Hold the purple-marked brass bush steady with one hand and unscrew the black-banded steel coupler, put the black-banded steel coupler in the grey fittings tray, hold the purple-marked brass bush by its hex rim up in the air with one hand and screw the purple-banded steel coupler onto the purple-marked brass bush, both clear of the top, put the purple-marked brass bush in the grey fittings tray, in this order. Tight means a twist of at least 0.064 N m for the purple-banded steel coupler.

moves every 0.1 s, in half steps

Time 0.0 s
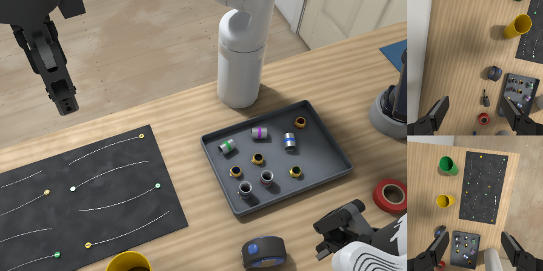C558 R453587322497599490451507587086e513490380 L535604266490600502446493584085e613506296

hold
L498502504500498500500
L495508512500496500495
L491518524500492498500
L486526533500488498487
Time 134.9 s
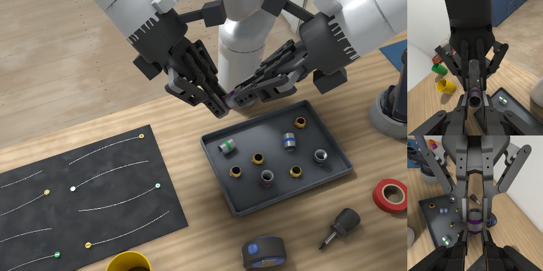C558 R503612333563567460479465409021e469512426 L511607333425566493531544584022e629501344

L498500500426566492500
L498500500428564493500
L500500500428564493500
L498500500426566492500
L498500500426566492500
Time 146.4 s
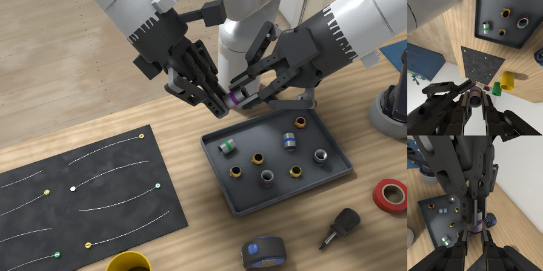C558 R503612333563566459478465409021e469512426 L511607333425566493538534414022e629501344

L500500500
hold
hold
R500500500502500500529
hold
hold
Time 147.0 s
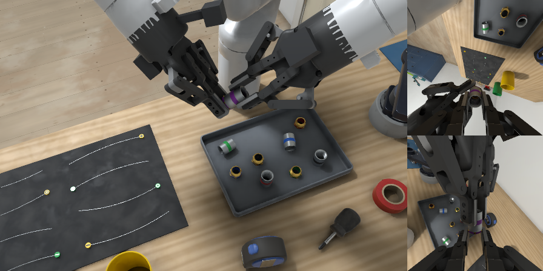C558 R503612333563566459478465409022e469512426 L511607333425566493538533414022e629501343

hold
hold
hold
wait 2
L502498500
L506494500
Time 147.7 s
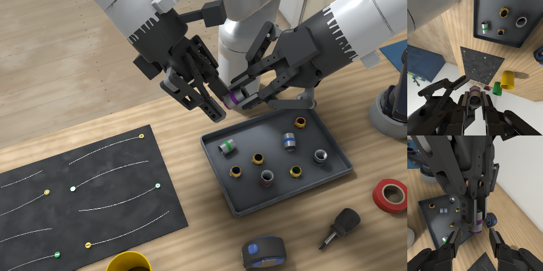C558 R503612333563567460478466409050e469512426 L511607333426566493538533413022e629501343

L512488501
L520486505498500498500
L526494509496500496500
L529504515496500492500
L535524522493500486500
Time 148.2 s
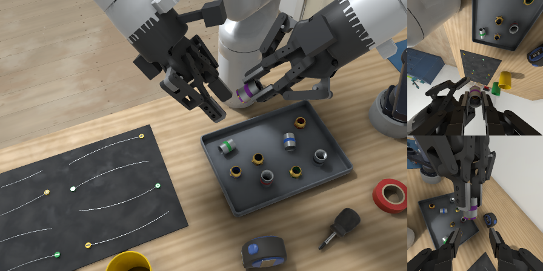C558 R503612333563567460478466409050e469512426 L517605336428569491539530413022e633497335

L537536532489500481500e486502491
L540556540485500475500e471512513
L538564546485500471500
L534572540487500469500
L528568533489502469500
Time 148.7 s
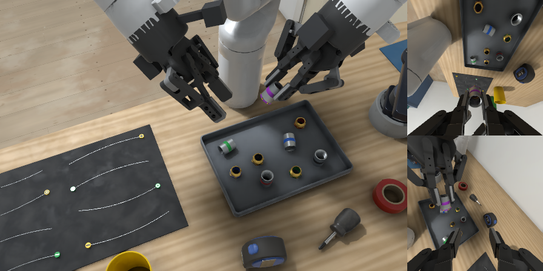C558 R503612333563567460478466409050e469512426 L527620346445582482543509410022e625501337

L521560521495502470500
L513552513501504470500
L504546500507504470500
L498540494511504471500
L495538488514504469500
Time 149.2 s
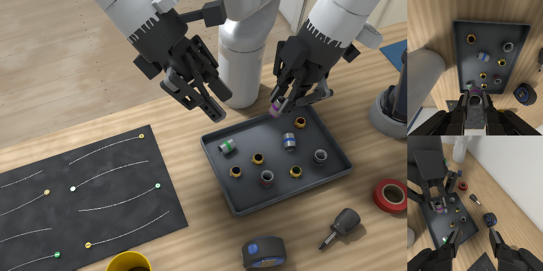C558 R503612333563567460478466409050e470511426 L531634349470594485540499409022e608509330

L495538486516504469500
L495540486513504471500
L493542486513504473500
L495548488511502479500
L496550490509500484500
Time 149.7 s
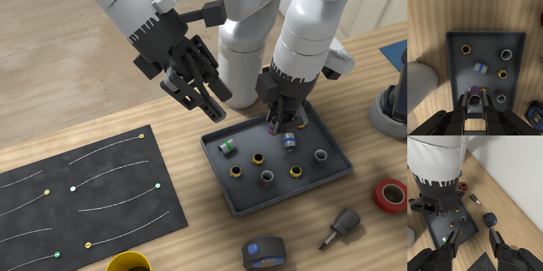C558 R503612333563567460478466409050e470511426 L530645345496600498537500407022e591521317

L498552496504502490500e468536496
L498548496e476526505
L500540500500500500500
L500528500
L498516500
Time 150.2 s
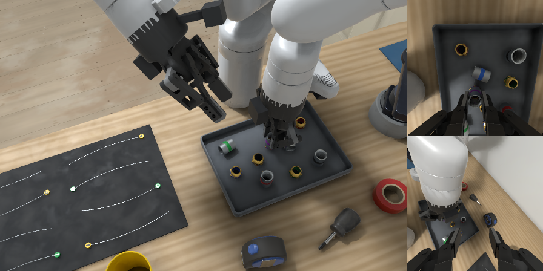C558 R503612333563567460478466409050e469512426 L530657345500600500536500407022e585529316

L500508500
hold
L500500498500500500511
hold
hold
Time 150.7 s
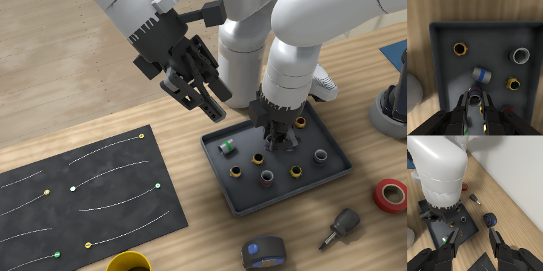C558 R503612333563567460478466409050e469512426 L530658345500600500536500407028e584529316

L500500502
hold
hold
hold
L500496498
L500490498
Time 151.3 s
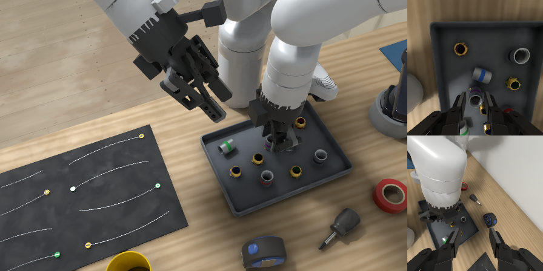C558 R503612333563567460478466409050e469512426 L530658345500600500536500407033e585529316

L500478500
L500466502
L502452498500500504500
L506442496502500508527
L516438497503500514500
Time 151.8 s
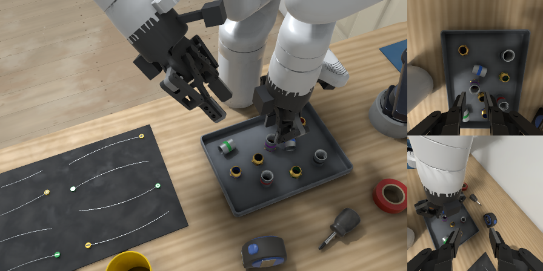C558 R503612333563567460478466409050e469512426 L530647345497600501536502407033e591522315

L520434497505500522540
L522438495507500524540
L520446495505500522535
L516462497503500516500
L510476498504500510500
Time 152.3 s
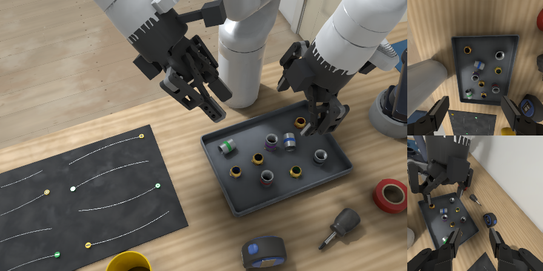C558 R503612333563566460478466409050e469512426 L536632344477597505534513407085e610506311

L506492496502500504500
hold
L500500500
hold
hold
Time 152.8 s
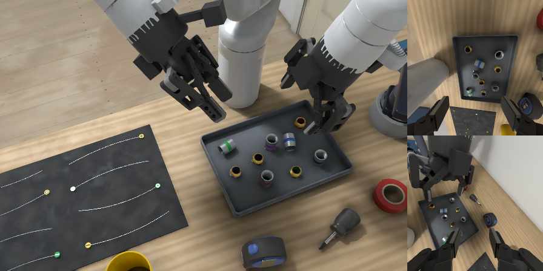C558 R503612333563567460478466409050e469512426 L536630343475597506534514407085e612505311

hold
hold
hold
hold
hold
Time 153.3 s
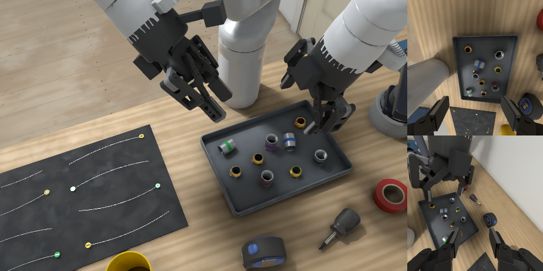C558 R503612333563567460478466409050e469512426 L536630343475597506534514407085e612505311

done
